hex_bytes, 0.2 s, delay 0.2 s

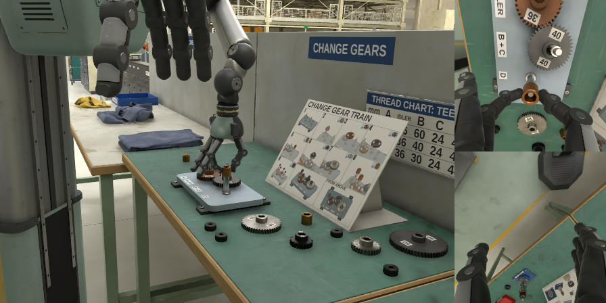R -66 28 403, 0 100 0, 28 0 96, 126, tips 0 -75 145, 23 74 147, 0 74 147, -23 74 147. L 3 345 1169, -1 100 0, 91 1 41, 19, tips 0 20 144, 23 -87 141, 0 -17 145, -23 -86 142. Base. Camera 450, 0 25 97, 100 -2 0

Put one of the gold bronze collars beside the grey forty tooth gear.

8008008008008008000008008008008008008008008008008008008008008028A6800800800F6B800800800800800800800800800800800800800800800
